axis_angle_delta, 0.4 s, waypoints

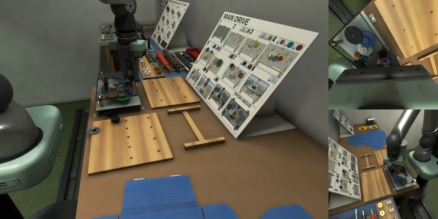R 406 155 85, 0 0 -100, 87 -49 -1, 32. Base. Camera 363 -534 362, 19 83 -53, 97 -24 -2

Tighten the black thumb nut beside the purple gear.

position: -0.1 0.1 0.1; rotation: 0.00 -0.01 1.00 51.2
